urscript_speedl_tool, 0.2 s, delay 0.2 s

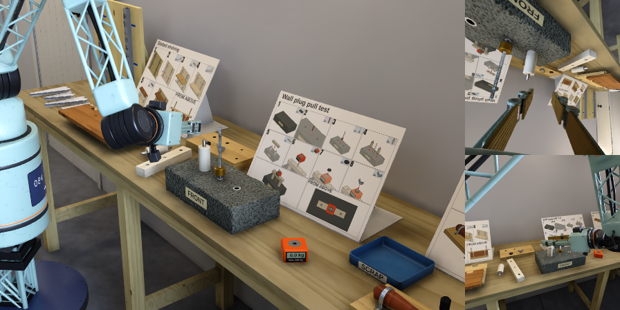R -128 557 1508, 30 32 90, -95 0 31, 53. Base. Camera 766, 0 39 92, 100 -1 0

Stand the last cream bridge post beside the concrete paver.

speedl(in_tool([-0.111, 0.076, 0.131, -1.01, 0.60, -0.59]), a=5)
rq_move(171)
set_base([0.000, 0.000, 0.00])
